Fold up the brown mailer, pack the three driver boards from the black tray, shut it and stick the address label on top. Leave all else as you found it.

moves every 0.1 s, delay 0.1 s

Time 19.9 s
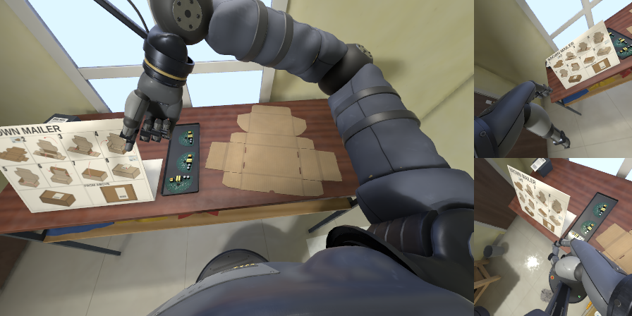C554 R458551290468542415453571552000t533578594i529610622m505540564r490537558l478537554e560547334 L352542224500600500528500404096t515512623i521394624m504394625r487393622l472396602e398541154 E484554

R505461500453508514500e522545496
R509458512451510514500e524545493
R512457528449512513500e526546489
R517460544447513512500e527545485
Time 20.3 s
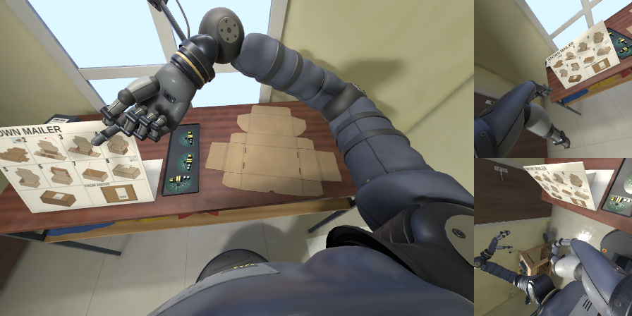C554 R460531292454470416440580505000t533578594i529610622m505540564r490537558l478537554e570566331 L352542224500600500528500404096t515512623i521394624m504394625r487393622l472396602e398541154 E484554

R523468559445514511500e529545480
R528480572443515510500e530543476
R533495582443516509500e531539473
R539514589443516507500e531535470
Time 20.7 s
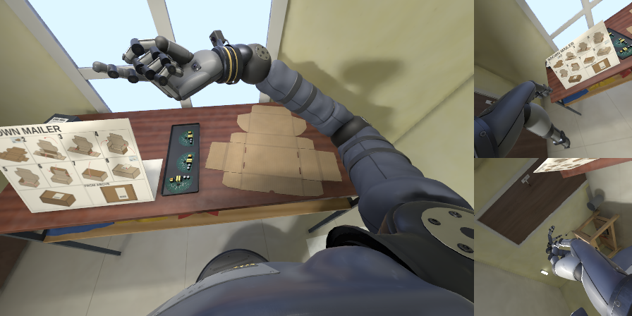C554 R470517322451416478425554461000t533578594i529610622m505540564r490537558l478537554e583583321 L352542224500600500528500404096t515512623i521394624m504394625r487393622l472396602e398542154 E484554

R544532590442516505500e531533466
R548551585441517504500e531528464
R551568576442517503500
R554583563443516501500
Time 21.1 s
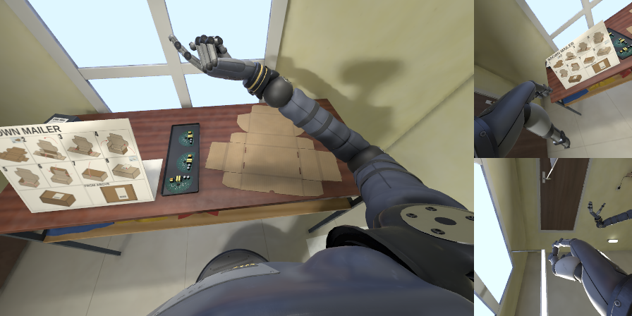C554 R490535363461431561412509454000t533578594i529610622m505540564r490537558l478537554e597595306 L352542224500600500528500404096t515512623i521394624m504394625r487393622l472396602e398542154 E484554

R556593547443515501500
R558597530445515500500e529508461
R561593517447515501500e526505463
R567581508451517503500e523501465
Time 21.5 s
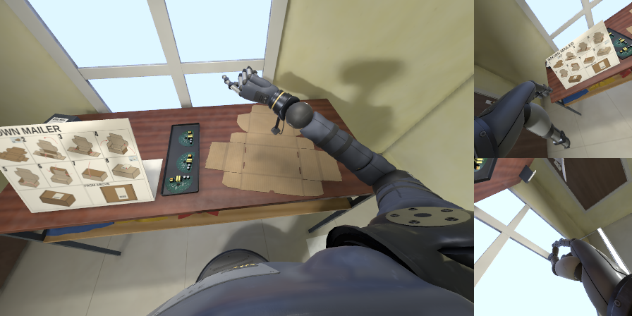C554 R515577383480502598404480481000t533578594i529610622m505540564r490537558l478537554e610597290 L352542224500600500528500404096t515512623i521394624m504394625r487393622l472396602e398542154 E484554

R572562504457519506500e520500468
R571545500463520508500e516499472
R568534496468521509500e513498475
R564527492471520508500e512496477
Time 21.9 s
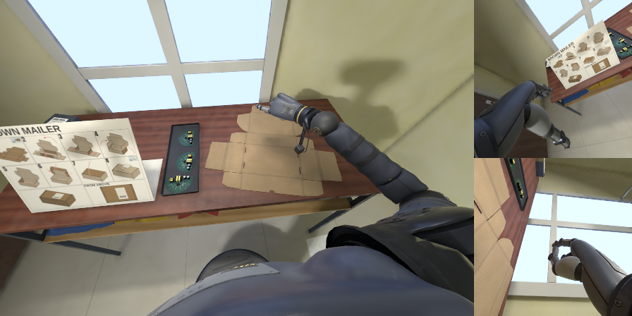C554 R546605383502558581407470523000t533578594i529610622m505540564r490537558l478537554e618596278 L352542224500600500528500404096t515512623i521394624m504394625r487393622l472396602e398542154 E484554

R559522487474519508500e512495479
R554517484476518508500e512493480
R549513481477517508500e510492482
R544509480479516508500
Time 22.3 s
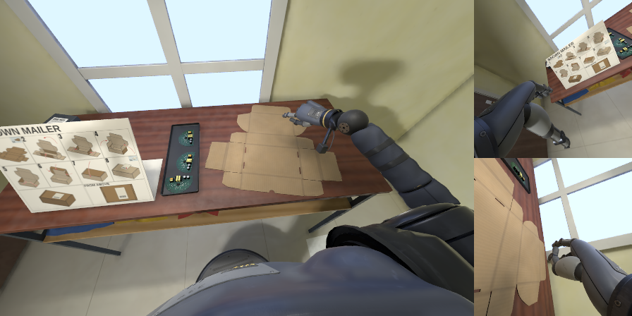C554 R572615376510585552422475557000t533578594i529610622m505540564r490537558l478537554e624593269 L352542224500600500528500404096t515512623i521394624m504394625r487393622l472396602e398542154 E484554

R539506480482515507500
R534502480483513506500
R529500480485512506500e509488490
R524498482487511505500e508489491
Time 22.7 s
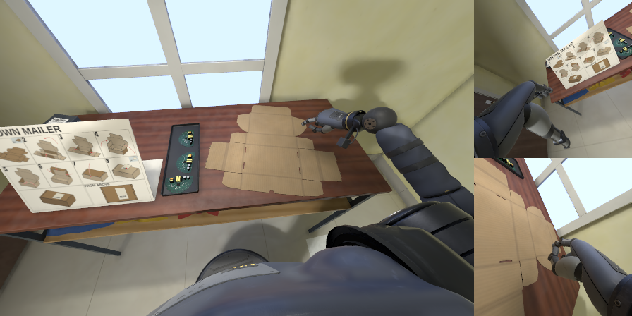C554 R588618366508597525438485577000t533578594i529610622m505540564r490537558l478537554e627589263 L352543224500600500528500404096t515512623i521394624m504394625r487393622l472396602e398542154 E484554

R520497484488509505500e506491493
R517496486490508504500e505491494
R514496487491507503500e505492495
R511496489493505503500e504493496
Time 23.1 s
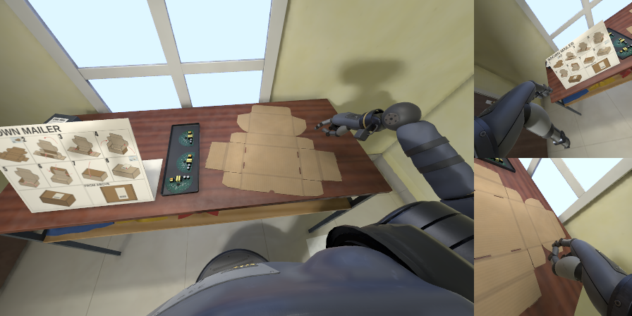C554 R596616358503600508450495586000t533578594i529610622m505540564r490537558l478537554e629585260 L352542224500600500528500404096t515512623i521394624m504394625r487393622l472396602e398542154 E484554

R508496492495504502500e503494497
R506497494496503501500e502496498
R503499496497501501500e501498499
Re501498500
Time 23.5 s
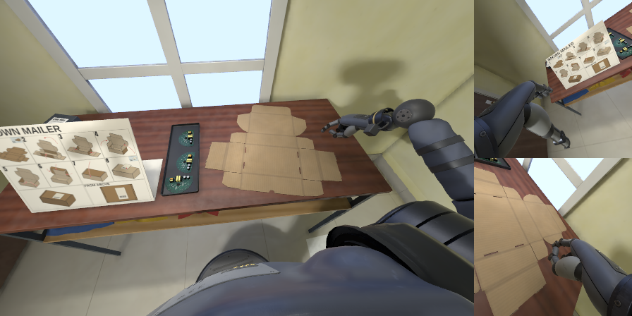C554 R599615354500600501455500589000t533578594i529610622m505540564r490537558l478537554e630584258 L352542224500600500528500404096t515512623i521394624m504394625r487393622l472396602e398542154 E484554

R501500500
hold
hold
L502501502
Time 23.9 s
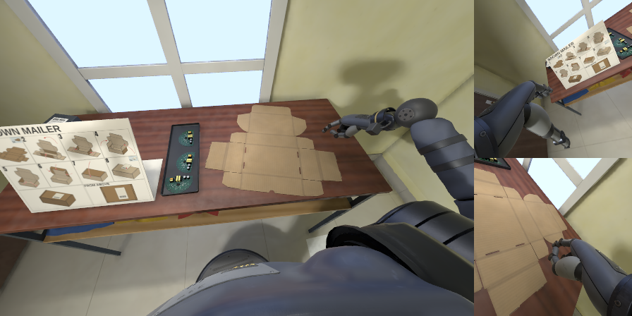C554 R599615354500600500455500589000t533578594i529610622m505540564r490537558l478537554e630583258 L352542224500600500528500404096t515512623i521394624m504394625r487393622l472396602e398542154 E484554

R500502500 L514507515499502500500
R501504501 L526514528498503500500
R502505502 L532517535498504500500
R502505502 L533517535499504500500
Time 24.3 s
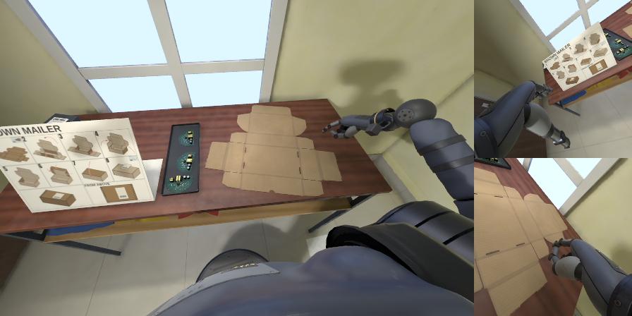C554 R599616354500600500455500589000t533578594i529610622m505540564r490537558l478537554e630583259 L360546232500600498525498403096t515512623i521394624m504394625r487393622l472396602e398542155 E484554

R502505501 L532517535499504500500
R502504501 L532517534499504500500
R501504501 L532517534499504500500
R501505501 L532517535498504499500
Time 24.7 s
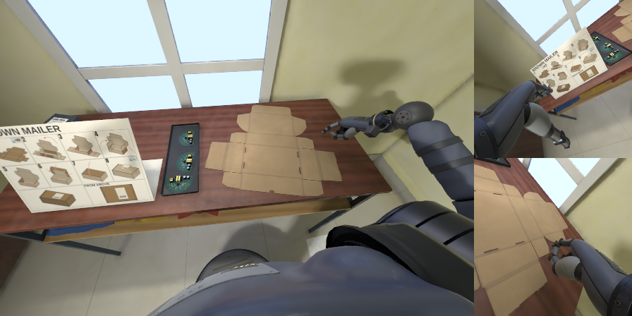C554 R600618355500600500455500589000t533578594i529610622m505540564r490537558l478537554e630584259 L374554248499600496519496402096t515512623i521394624m504394625r487393622l472396602e393541158 E484554

R502505501 L532517535498504499500
R502504501 L532517535499504500500
R501504501 L532517534499504500500
R501504501 L532517534499504500500
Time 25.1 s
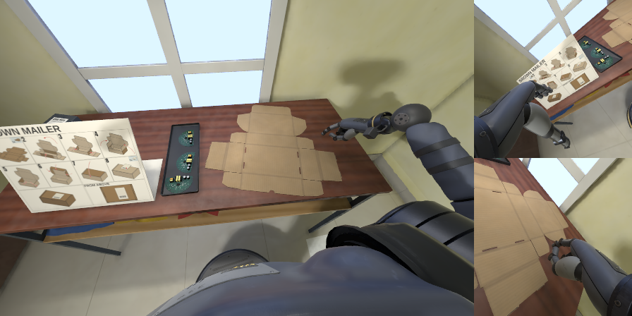C554 R601620355500600500455500589000t533578594i529610622m505540564r490537558l478537554e630584258 L388562263499600493513493401096t515512623i521394624m504394625r487393622l472396602e383538169 E484554

R502504501 L532517535499503500500e468508546
R502505502500499500500 L532517535499503500500
R501505502 L532517535498504500500
R501504501 L532517535498504500500
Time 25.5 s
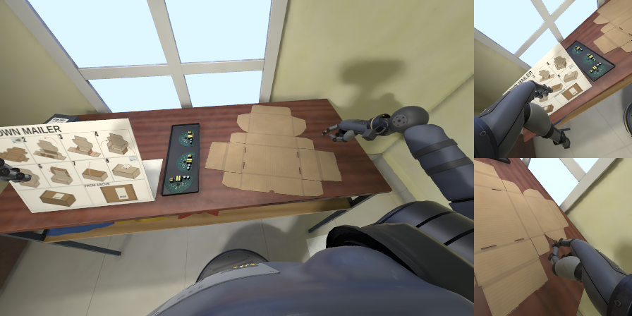C554 R602622356500600500454500589000t533578594i529610622m505540564r490537558l478537554e630585259 L402569278498599490507490401096t515512623i521394624m504394625r487393622l472396602e370544193 E484554

R502504501 L533517535499504500500
R502505501 L533517535499504500500
R502505501 L533517535498504500500
R502505501 L532517535498504500500
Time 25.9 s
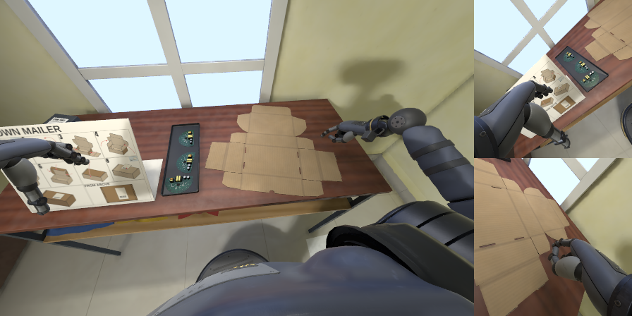C554 R602624356500600500454500589000t533578594i529610622m505540564r490537558l478537554e630585259 L417577293498599487501487401096t515512623i521394624m504394625r487393622l472396602e365557225 E484554

R501504501 L532517535499504500500
R501504500 L533517535499504500500
R502504500 L533517535499504500500e519513551
R502505501 L532517534498504500500
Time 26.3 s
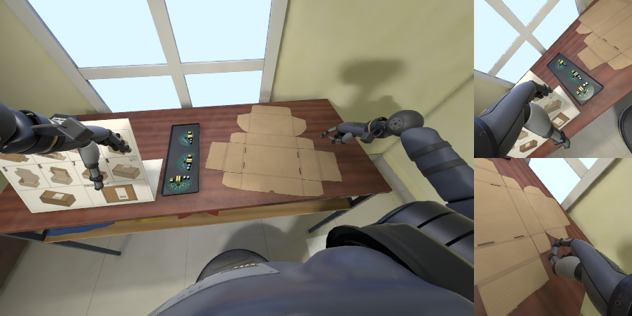C554 R603626356500600500454500589000t533578594i529610622m505540564r490537558l478537554e629586259 L431585309497599484495484401096t515512623i521394624m504394625r487393622l472396602e372565250 E484554

R502505501 L532517535499504500500
R501504501500499500500 L532517535499504500500
R501504501 L532517535499504500500
R502504501 L532517535499504500500
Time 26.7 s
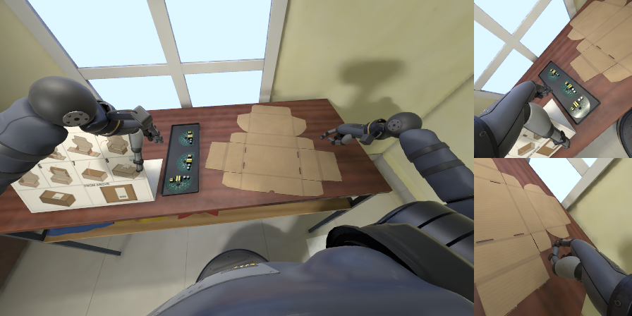C554 R604628357500600500453500588000t533578594i529610622m505540564r490537558l478537554e629586259 L445592324496598482490481402096t515512623i521394624m504394625r487393622l472396602e383569269 E484554

R502504501 L532517535499504500500
R501504501 L532517535499504500500
R501505501 L531517535499504500500
R502505501 L531517535499504500500
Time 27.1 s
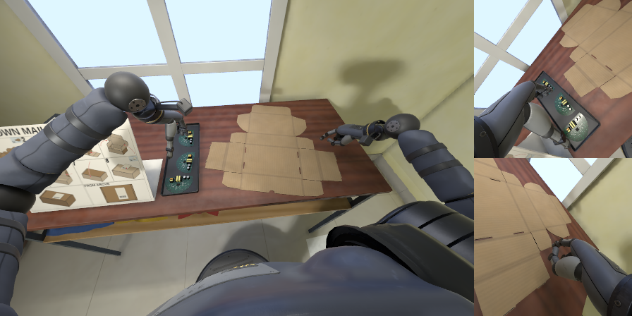C554 R604630358500600500453500588000t533578594i529610622m505540564r490537558l478537554e629586259 L460600340495598479484478404096t515512623i521394624m504394625r487393622l472396602e398572282 E484554

R502504501 L531517535499504500500
R501504501 L532517536499504499500e536499522
R501505501 L532518536499504499500e538497521
R502505501 L530519535500504500500
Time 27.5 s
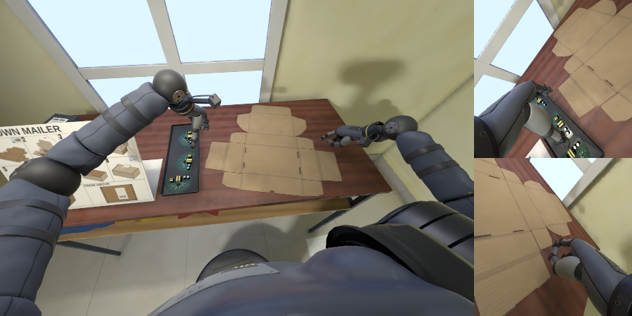C554 R605632358500600500453500588000t533578594i529610622m505540564r490537558l478537554e629587260 L474607355493597476478475406096t515512623i521394624m504394625r487393622l472396602e415572293 E484554

R502504501500499500500 L525526532500504500500
R501504501 L518534528499504499500
R501504501 L509543521499504499500
R501504500 L502545515499503499500e518510501
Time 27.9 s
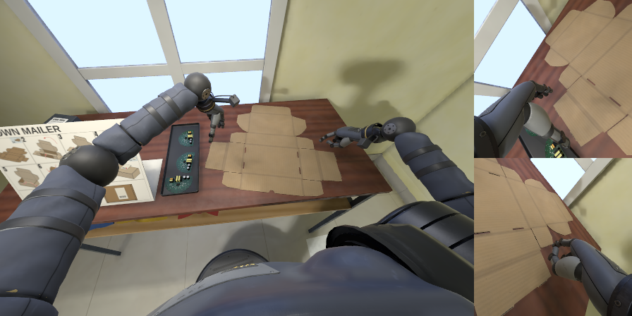C554 R606634359500600500452500588000t533578594i529610622m505540564r490537558l478537554e628587260 L484620368492596474472473408096t515512623i521394624m504394625r487393622l472396602e430574297 E484554

L498529508500502500500
hold
hold
hold
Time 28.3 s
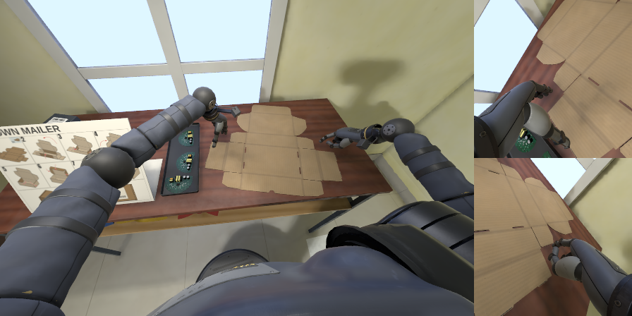C554 R606635359500600500452500588000t533578594i529610622m505540564r490537558l478537554e628587260 L484630371490596474469472409096t515512623i521394624m504394625r487393622l472396602e433575297 E484554

R500500500
hold
R499508499 L500507499
R498521497 L502518497
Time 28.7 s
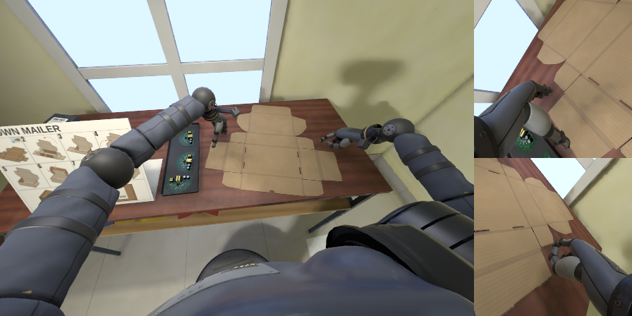C554 R606635359500600500452500588000t533578594i529610622m505540564r490537558l478537554e628588260 L484630371491596474469472409096t515512623i521394624m504394625r487393622l472396602e433576297 E484554

R498526496 L502520497e501505498
R498519498 L501510499
R499510499
hold
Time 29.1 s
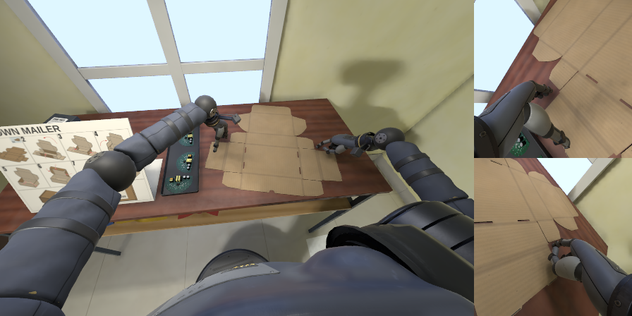C554 R605644358500600500452500588000t533578594i529610622m505540564r490537558l478537554e626591259 L485636370491596474469472409096t515512623i521394624m504394625r487393622l472396602e433577297 E484554

hold
Ri500499500
hold
Ri500498500
